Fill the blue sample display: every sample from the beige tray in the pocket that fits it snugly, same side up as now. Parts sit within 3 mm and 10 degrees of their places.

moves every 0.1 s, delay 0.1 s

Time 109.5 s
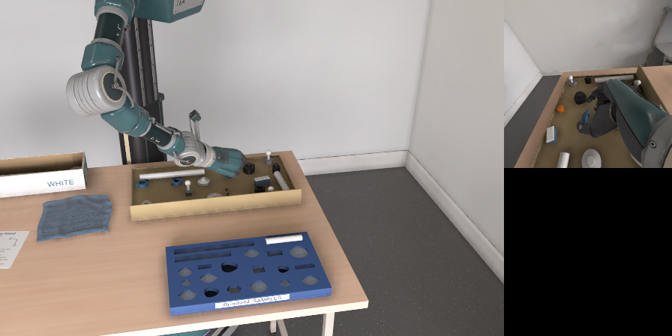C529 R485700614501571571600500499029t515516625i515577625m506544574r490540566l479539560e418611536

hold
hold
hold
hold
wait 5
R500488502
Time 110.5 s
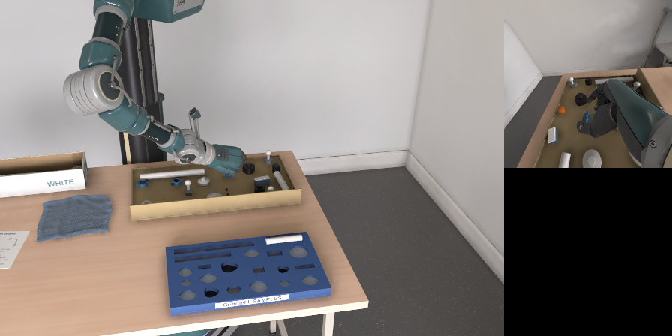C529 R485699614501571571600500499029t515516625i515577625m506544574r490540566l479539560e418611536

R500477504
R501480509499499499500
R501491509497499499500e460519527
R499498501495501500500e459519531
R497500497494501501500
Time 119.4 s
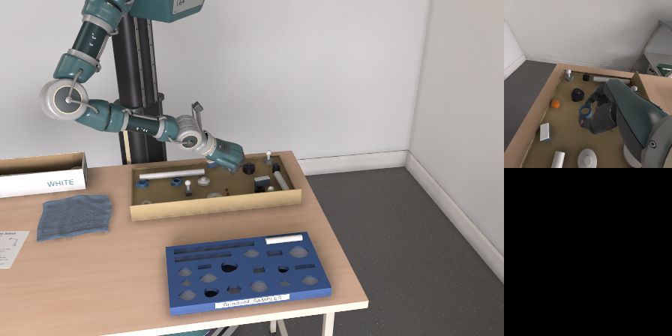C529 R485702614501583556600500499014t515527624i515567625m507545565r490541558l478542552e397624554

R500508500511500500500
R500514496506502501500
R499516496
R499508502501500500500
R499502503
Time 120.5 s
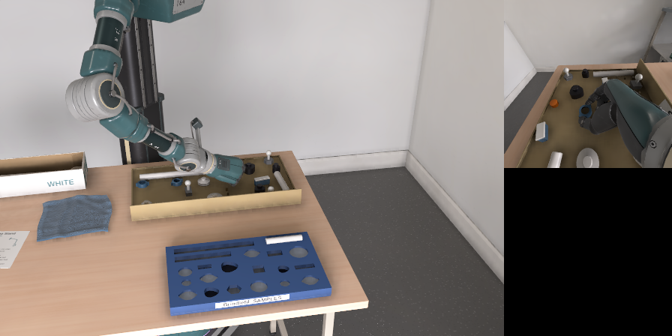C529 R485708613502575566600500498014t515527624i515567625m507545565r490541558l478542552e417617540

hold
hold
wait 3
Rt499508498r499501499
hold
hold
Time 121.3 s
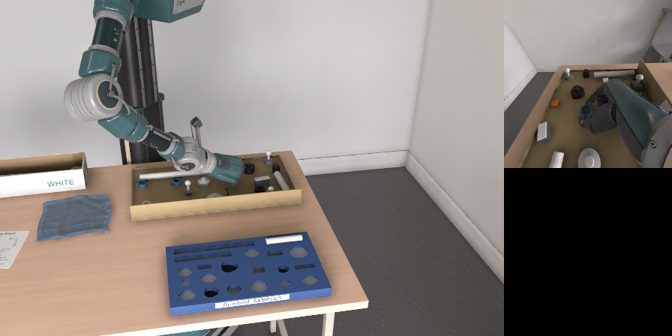C529 R485708614502575566600500498014t515527624i515567625m507545565r490542557l478542552e416618541

R499501501
R499503501
R499503501
R499502502
Rt502508498
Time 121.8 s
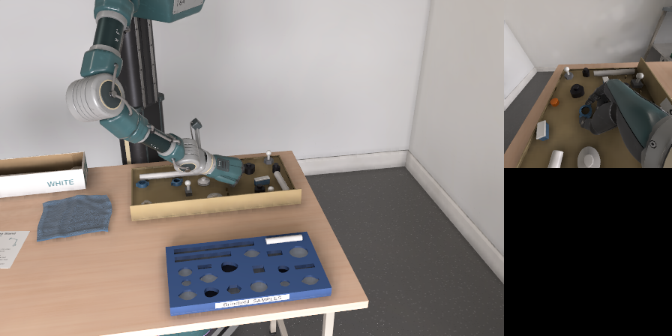C529 R485709614502575566600500498014t514527624i515567625m507545565r490542557l478542552e417618541

hold
R500500502
hold
Rt500506499i501494499
Rt500502500i500498500
Rt500499500i500501500
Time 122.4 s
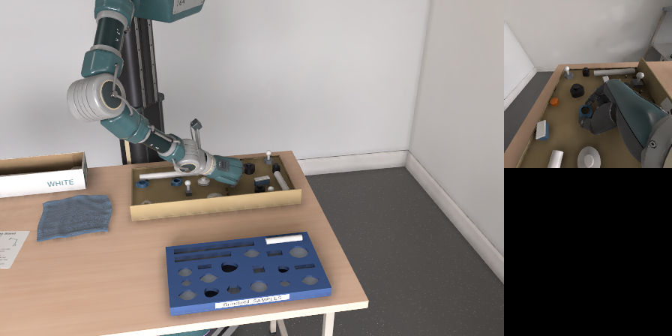C529 R485709614501575566600500498014t515527624i515567625m507545565r490542557l478542552e417618541

Rt500499500i500501500
Rt500498500i500502500
Rt500497500i500502500
Rt500493500i500505500m500500501r500499501l500499501
Rt500491500i500507500m500499505r500500502l500498504
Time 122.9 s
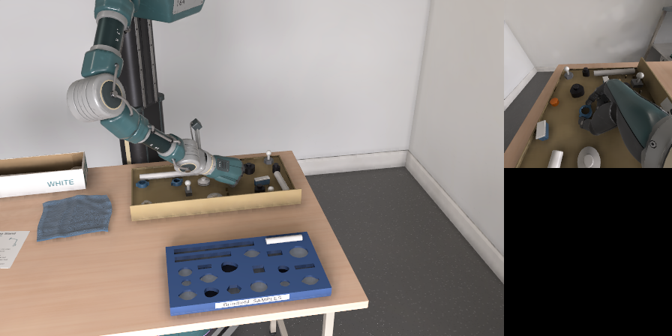C529 R485709614502575566600500498018t515524624i515570625m507545565r490542557l478542552e417618541

Rt500493500m500500506r500499506l500499503
Rm499500506l500500503
Rt500499500m499500505r500500504l500500503
Rr500500502l501500502
Rr500500502l501500502
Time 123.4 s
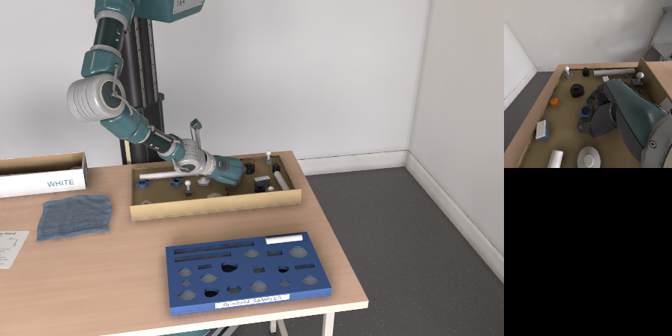C529 R485709614501575566600500498029t515516624i515577626m506544573r490541564l478540557e417618541

hold
hold
R500496501r500499501l500499501e503495496
R500491501e498495496
R500486502e485497500
R499482503l501500501e474501506
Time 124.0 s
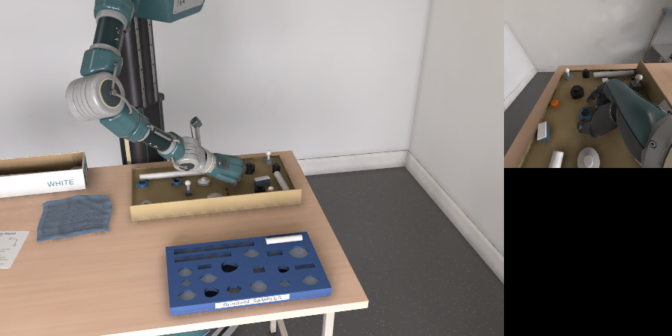C529 R485706614501575566600500498029t515516624i515577626m506544574r490540566l478539559e415617540

R499483503e473502507
R500486503500499500500e480502507
R500492501
R500497501
R501499502
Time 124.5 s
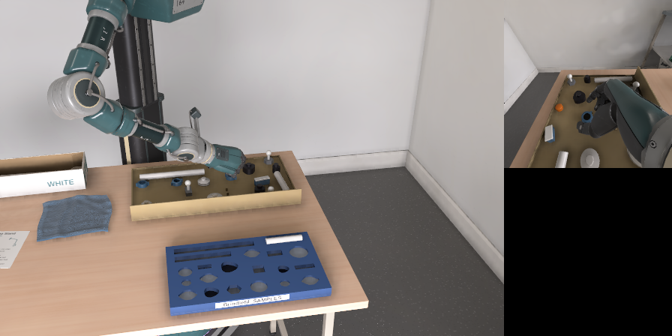C529 R485701613501575566600500499029t515516624i515577626m506544574r490540566l479539560e406617543

hold
hold
hold
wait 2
R500489504499500500500
R500479505496500500500
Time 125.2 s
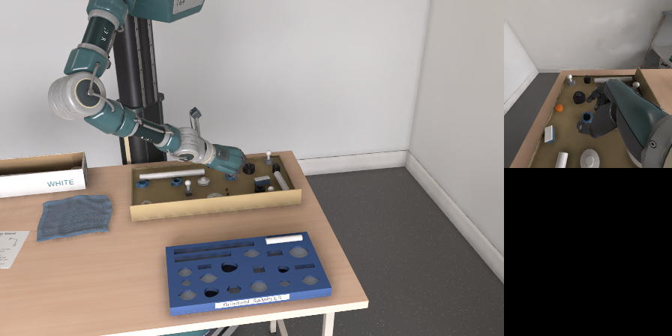C529 R485699614501575566600500499029t515516624i515577626m506544574r490540566l479539560e403618545

R498482505490500500500
R499490503484500500500
R500494503480500501500
R500495503478500501500
R500495504477500500500
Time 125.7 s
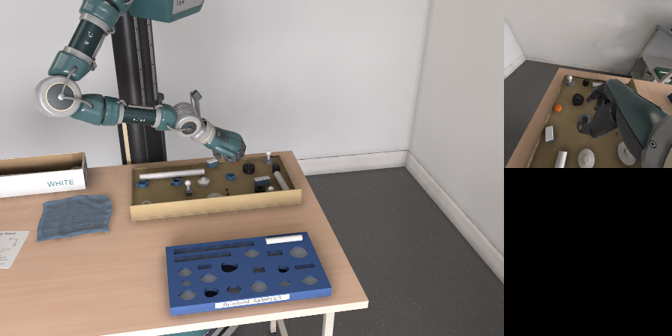C529 R485693614500591542600500498029t515516624i515577626m506544574r490540566l479539560e388626563

R501495504476500500500
R501494505476500501500
R501494506476500501500
R500495505481499500500
R500497504490499500500
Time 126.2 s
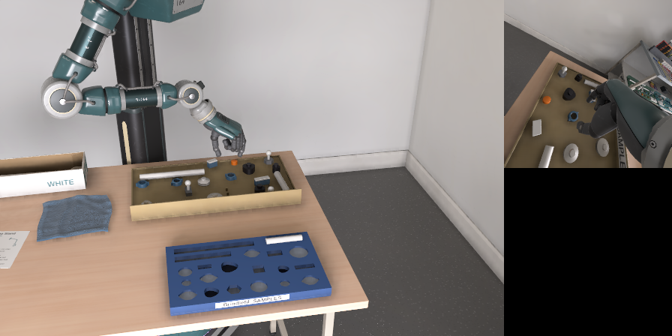C529 R485690614500600503600500498029t515516624i515577626m506544574r490540566l479539560e384634582

hold
R501501501
hold
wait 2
R501501501
hold
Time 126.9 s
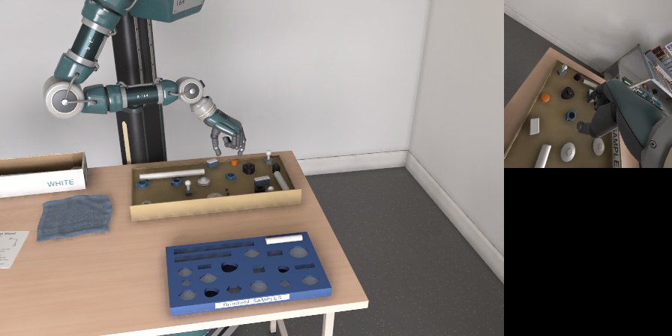C529 R485690614500600500600500498029t515516624i515577626m506544574r490540566l479539560e384634583

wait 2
Rt500499500i500502500m500500501
Rt500493501i501509501m500501510
Rt500483501i504518501m499509532
Rt500476499i506520500m498537547
Rt500479498i506515499m501559539
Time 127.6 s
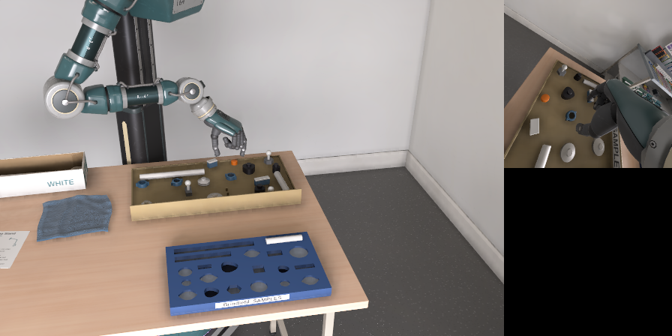C529 R485691614500600500600500498049t515505626i517591627m505547596r490540566l479539560e384634583

Ri505511497m501546518
Rm502527502
Rm501511499
hold
Rt500506501i501500500m500497500
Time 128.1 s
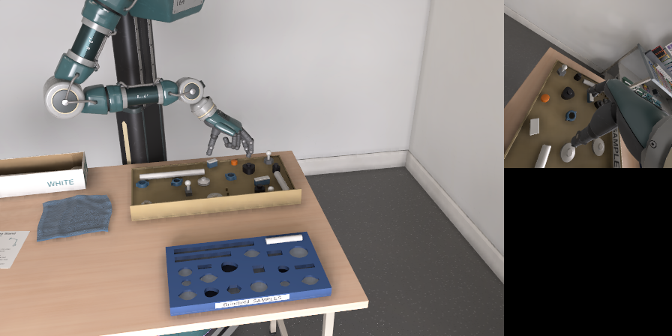C529 R485691614500600500600500498096t515488623i523602626m506603625r490540566l479539560e384634583

R500500500500503500500t500512501i501495500m500489500
R500501500500506500500t500515501i501491500m500488500
R501502502500511500500t500513500m500488500
R501504502500516500500t500512500i500497498m500488500
R500505502500522500500t500513500i500495499m500488500e495503540
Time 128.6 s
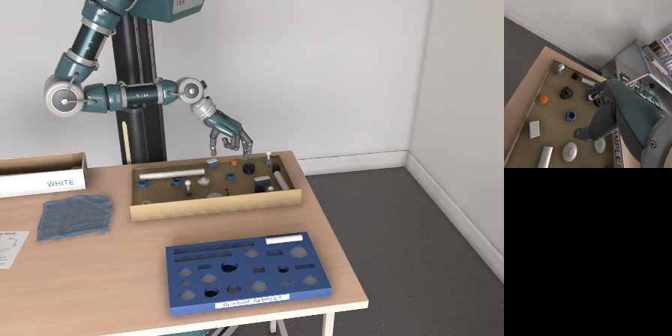C529 R485691614500600500599500486071t515505624i524592626m506591625r490540566l479539560e383636592

R500505501500525500500t500513500i500490499m500488500e497503548
R501506502500528500500t500511500i500489500m500488500e500502556
R501507502500531500500t500502500i500489500m500495500e506502551
R500508502499532500500t500502500i500489500m500495500e513504533
R501508501499532500500t500502500i500495500e518507516
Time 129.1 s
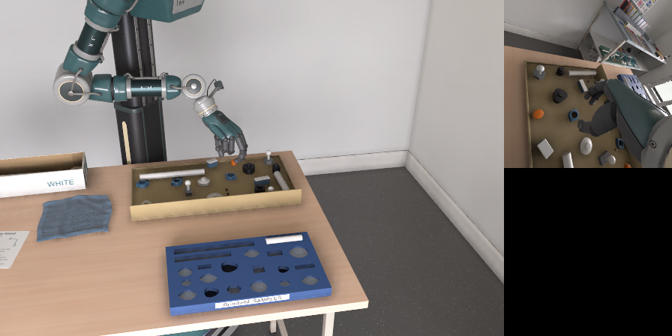C529 R485694615500600501579500439042t515519624i524578626m506575625r490540566l479539560e384637616

R502508500500532500500t500499500i500499500m500499500e523510506
R502508501500531500500t500504499i500498499m500497499r500500499l500500499e526512502
R502508502500529501500t500501500i500498500m500499500r501500500l500499500e526511501
R501508502500526501500t500503500l500500499e524510502
R501508501500522500500t501506499i500497500m500497500r500501498l500500498e519506508
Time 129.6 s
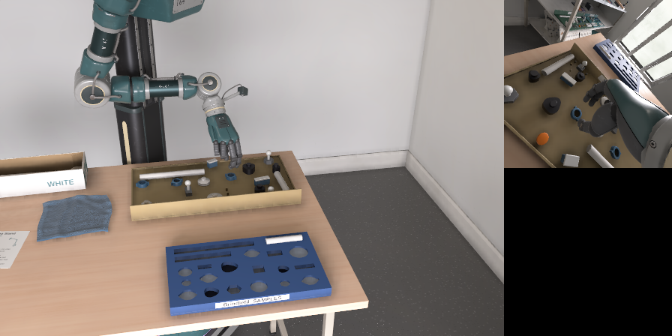C529 R485699615501600500534500406035t515522624i524573625m506571625r490540566l479539559e397642618

R501507501500518500500t500499500i500499500m500501500r499500500l500500501e514503514
R501506501500512501500t500498500m500501500l500500501
R500506501500507500500i500501500
R500506500500503500500r500500501
R500505500
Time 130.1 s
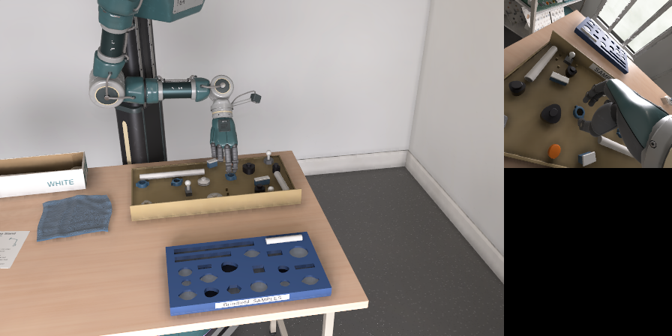C529 R485702615501600500510500400035t515522624i524572625m506572625r490540566l478539559e401643623

R501503501
hold
R500501501
hold
hold
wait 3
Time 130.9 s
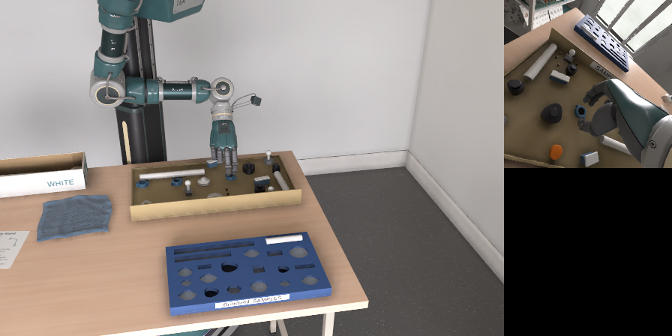C529 R485703615501600500510500400035t515522624i524572625m506572625r490540566l478539560e401643623

R500500500
hold
R501500500
R501500500
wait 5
R501504501500501500500
R501509501
R501511501500501500500e503502495
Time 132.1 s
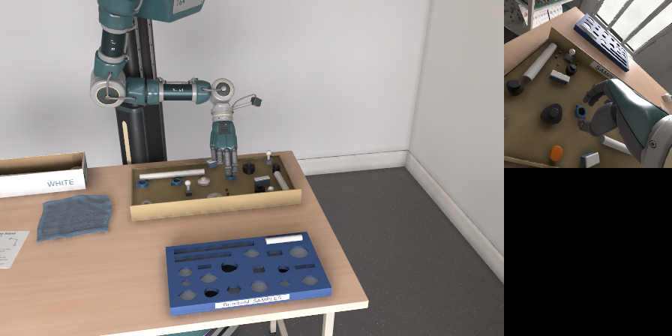C529 R485705615501600500509500400035t515522624i524572625m506572625r490540566l478539560e402644623

R501510501e504503491
R501508500e503503490
R500505500e502502491
Re501501494
hold
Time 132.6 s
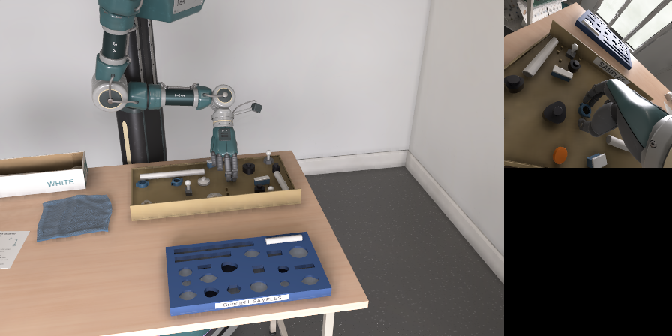C529 R485709615501600500508500400035t515522624i524572625m506572625r490540566l478539560e404645619

hold
Rt500505500i500496500m500495500
hold
Ri500496500m500495500
Rt500503500i500496500m500495500
Rt500503500i500496500m500495500
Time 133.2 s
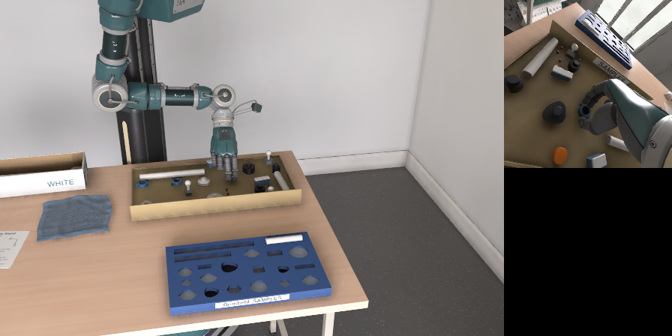C529 R485709615501600500509500400026t515526624i524568625m506567625r490540566l478539560e404645619

Rt500499500i500495500m500500499
Rt500502500i500499500m500499500
Rt500507498i499499499m500497499r500500498l501500499
Rt501512498i499498499m500495499r500500497l501500497
Rt501509498m500496498
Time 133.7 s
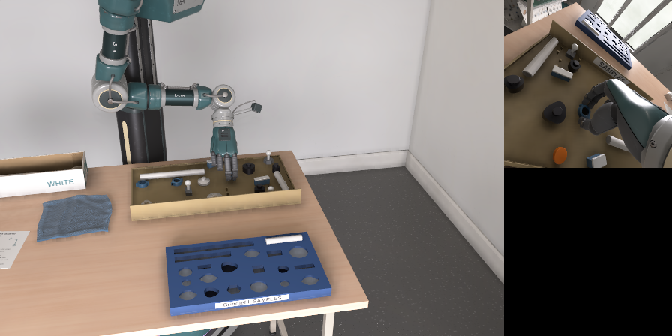C529 R485709615501600500509500400024t515526624i524566625m506565625r490540565l479539559e404645619

R501493500i500496499r500500497l501500497
R501481499500499500500m500495498r500500497
R503473488500497500500l501501498
R505472470500494500500r500500497l500500498
R508478454500492500500e495502465
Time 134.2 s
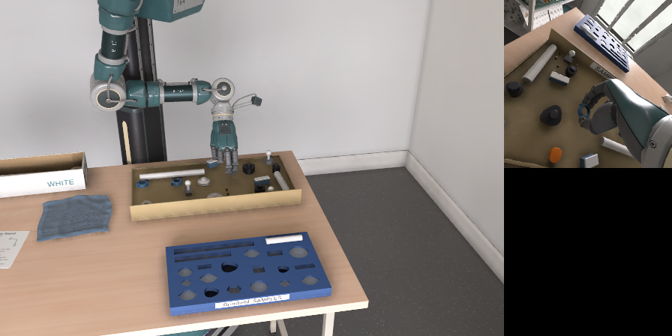C529 R486702613501600500510500401023t516527624i524566625m507565625r490540561l479539555e402644618

R509489445500490500500t500507498m500496499r500501497l500500498e498501450
R510496442500489500500e498498446
R510499441500488500500e497495449
R510499442500488500500r500501499l500501499e496492452
R509499442500487500500e496488452
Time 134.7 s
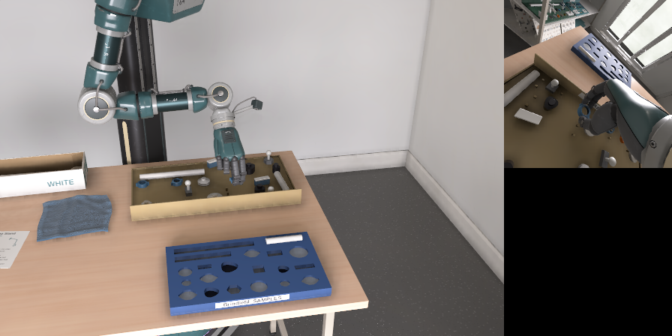C529 R491696581500600501531501405023t516527624i524566625m507565625r490541558l479540553e401643589

R509499441499487500500t500509498i499496499m499495498r500501499l500501499e496485453
R509499441499487499500t500510498i499495499m499494498r500501499l500501499e498482454
R509498442500487499500t500511498
R509498442500487500500r499501499
R509499443500489500500
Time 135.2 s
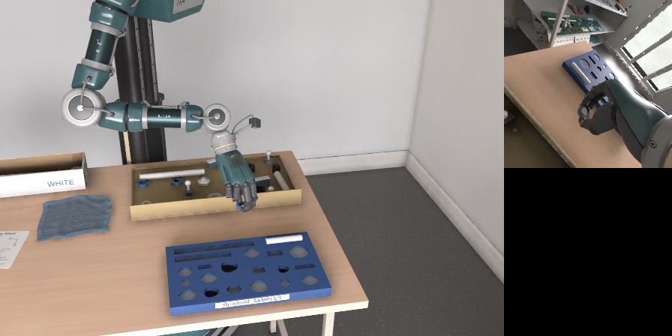C529 R497696549500600501554501416022t515527624i524565625m506564625r490542557l478541551e401634565

R509501444500490499500
R507505451500492499500
R505510460499494500500
R504514474499496500500
R502516488
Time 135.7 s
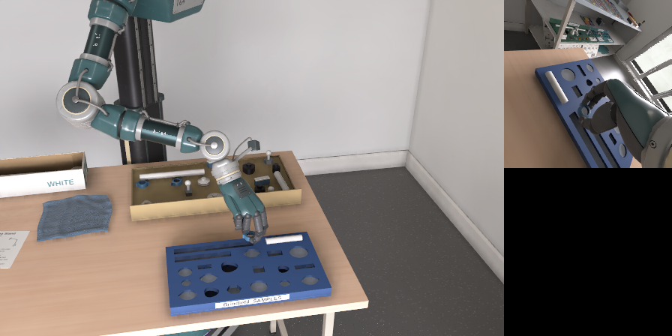C529 R501700522500600501566501425022t515527624i524565625m506564625r489543556l478541551e406628553

R500513498
Rt500509498m500495499
R499501502t499507498i499497499m500496499
hold
hold
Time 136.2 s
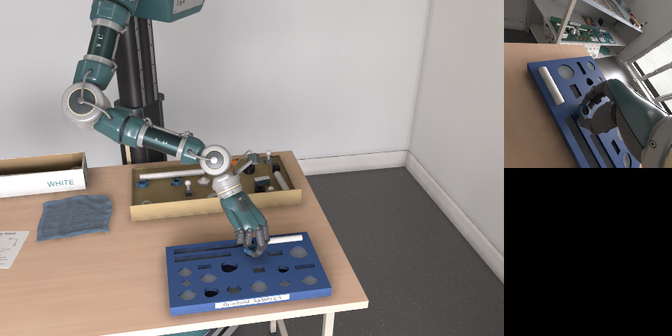C529 R501704521500600501567501426023t515527624i524565625m506565626r489543556l478541551e407629554

hold
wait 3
R500499501500499500500
hold
R499499501
hold
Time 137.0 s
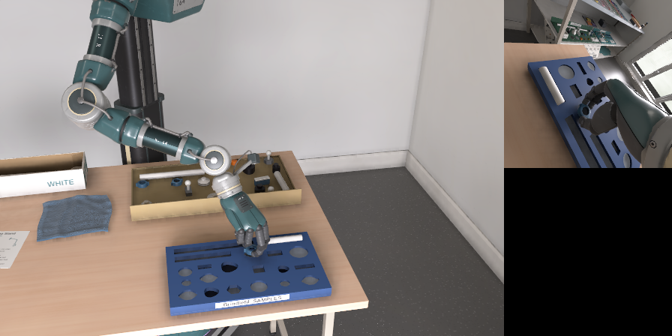C529 R501704521500600501567501426023t514527624i523565625m506565626r489543556l478541551e407628554

hold
R500499501
hold
R500499501499496500500
R500499501499492501500
R500499500499494501500
hold
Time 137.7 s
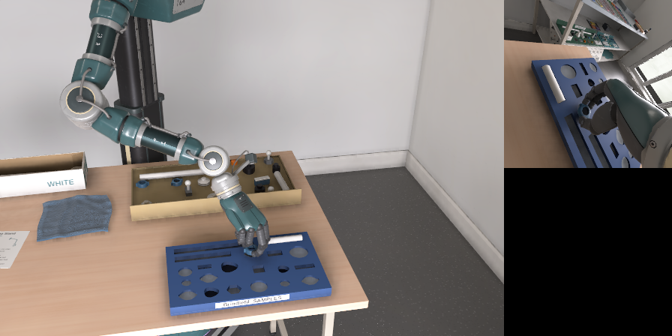C529 R501704520499600500573500431023t514527624i523565625m506565626r489543556l478541551e407627552

R500500500
hold
R500501501
hold
hold
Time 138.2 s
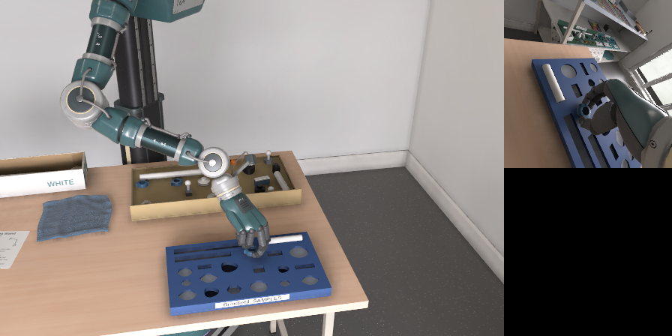C529 R501705520499600500573500431023t514527624i523565625m506565626r489543556l478541551e407627552

R499499500
hold
hold
Rt501506499i500498500
Rt500502500i500499500m500499500
Rt500499500i500501500m500501500
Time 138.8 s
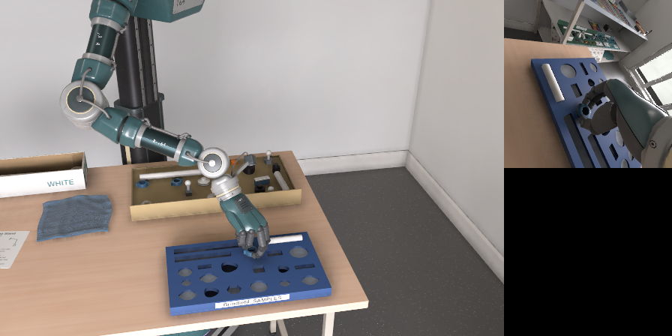C529 R501705520499600500573500431023t515527624i524566625m506565626r489543556l478541551e407627552

Rt500499500i500501500m500502500
Rt500498500i500502500m500502500
Rt500498500i500503500m500503500
Rt500498500
Rm500504500r500499504l500499503
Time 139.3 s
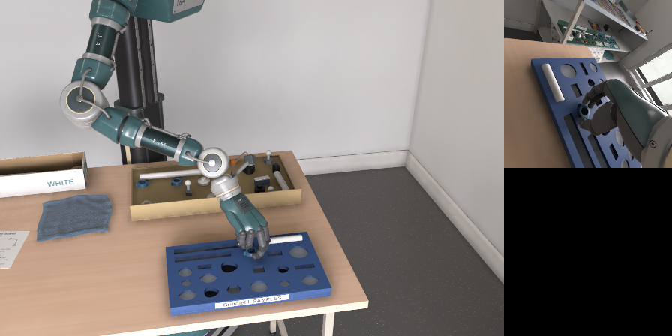C529 R501705520499600500573500431029t515524624i524569625m506568626r489543556l478541551e407627552

Ri500501500
Rr501497504l501498506
Rm500500499r500499505
Rr500499505l500500503
Rr500501503l500500502
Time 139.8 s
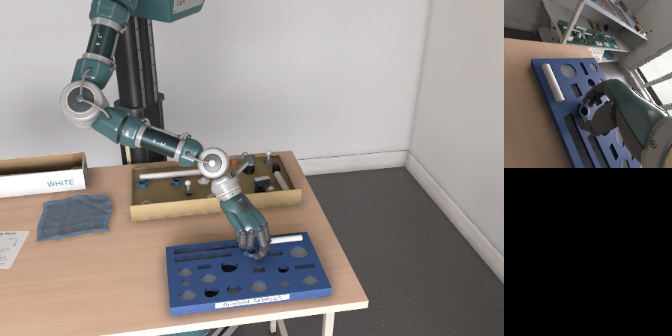C529 R501705520499600500573500431032t514523624i524570625m506571625r490540563l478539557e407627552

Rr500500502
hold
R500497502r500500501l501500501
R497488506r500500501
R493479513500499500500e485489493
R483480528500498500500
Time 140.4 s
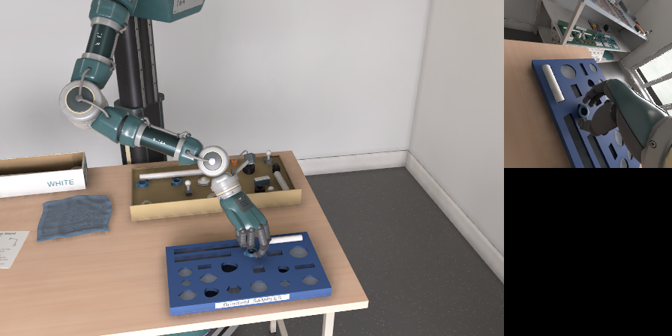C529 R500701521499600500573500431032t514523624i524570625m506571625r490540566l479539559e404625551

R473487543500497500500
R468493552500496500500
R467498555500496500500
R467501554501496500500
R468501554501495500500e470491516
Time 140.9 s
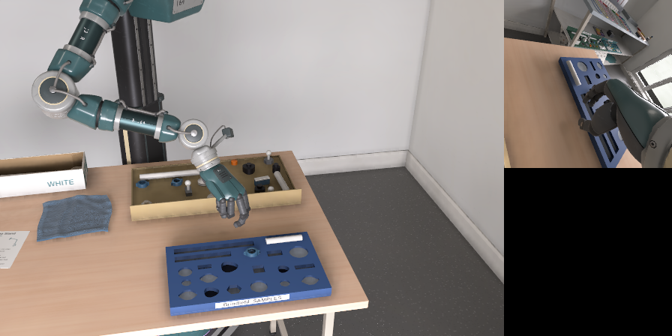C529 R487696542500600499576500435032t514523624i524570625m506571625r490540566l479539559e389622556

R468501554500495500500e471490516
R467501555500495500500
R467501555501495500500
R467501554501495500500
R468501553500495500500
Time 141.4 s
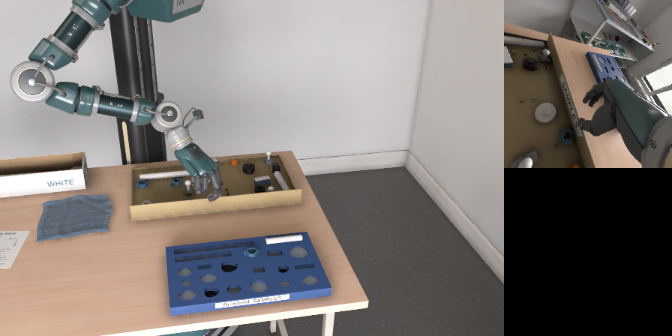C529 R467696573501600500582500443032t514523624i524570625m506571625r490540566l479539559e370617570

R468501554500495500500e476489527
R468501553501496500500
R470503549501497500500
R475507542500498501500
R481511533500498501500e491496522
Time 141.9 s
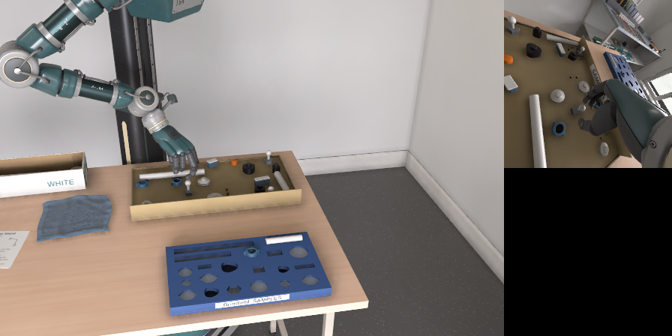C529 R450697601501600501586500449032t514523624i524570625m506571625r490540566l479539559e358612587

R490516519e498501512
R497518505e502505505
R501511500
hold
R501500500
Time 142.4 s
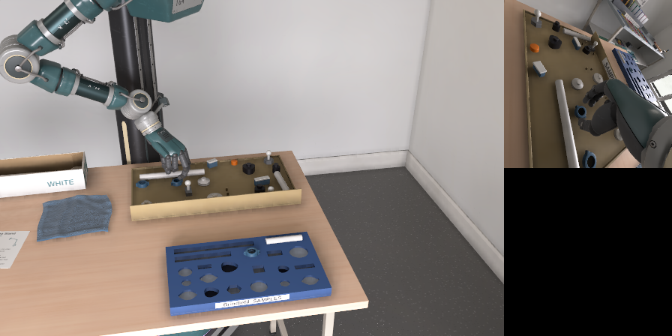C529 R446703607500600501587500450032t514523624i524570625m506571625r490540566l479539559e358613590

hold
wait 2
R502501500
R502501499
hold
hold
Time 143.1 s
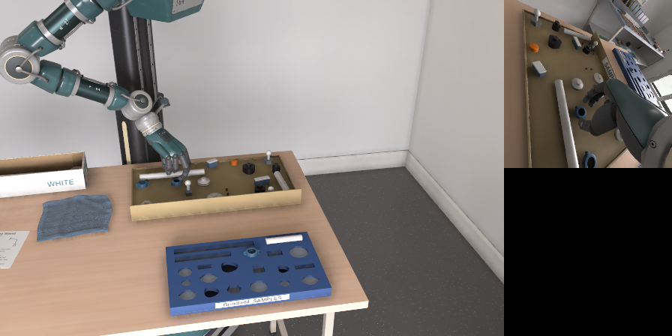C529 R446703607500600501587500450032t514523624i524570625m506571625r490540566l479539559e358613590

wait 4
R501505501
R501509501500501500500
R502511501
R501510501
R501507500
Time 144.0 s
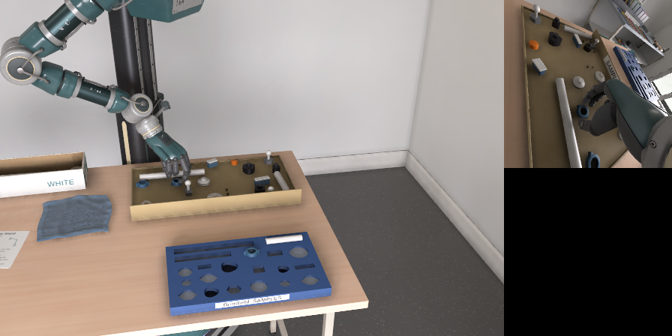C529 R446707607500600501586500450032t514523624i524570625m506571625r490540566l479539559e359615592

R501504500
hold
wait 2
Rt501505500i500495500m500496500
R501501500
Rt500505500i500495500m500496500
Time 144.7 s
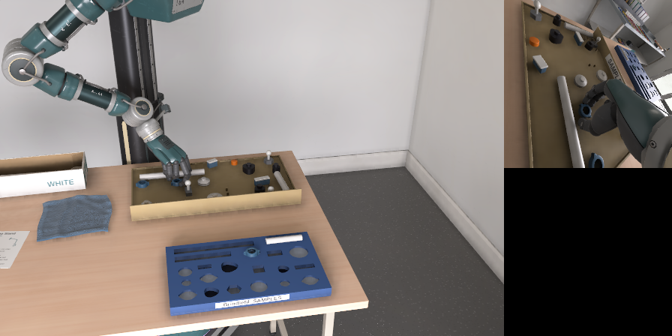C529 R446709607501600501586500450028t515525624i524568625m506569625r490540566l479539559e360616593

Rt500501500i500495500m500496500
Rt500501500i500499500m501500500
Rt501506498i499498499m500499499r500500499l500500499
Rt501512497i499496498m500497498r500500497l500500497
Rt501512497i499495498m500496498
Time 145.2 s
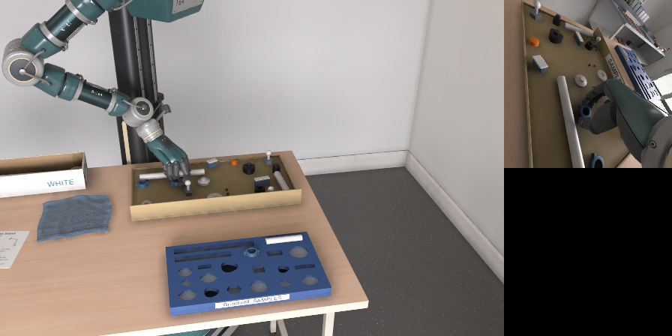C529 R446709607500600501586500450024t515527624i524565625m506567625r490540566l479539559e360616593

R501492501i499494499m500495499r500500497
R501478501r500500497l501501498
R504470490500501500500l501501498
R509469472500502500500r500500497l501501498e498487470
R514477456500504500500r500500497l500500498e505490461
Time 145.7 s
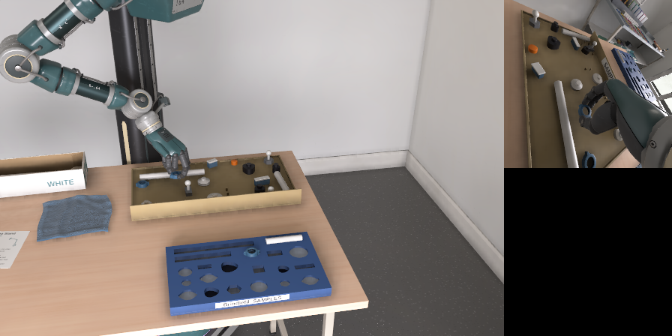C529 R447699604501600501586500449022t515528624i523565626m506567625r490540561l479540555e358611586

R517488445500505501500e511494460
R518496441500506501500r500501497l500500498e514496462
R518499440500507500500e515496464
R518499439499508500500e516496467
R518499439499508500500m500495498r500501499l500501499e517496469
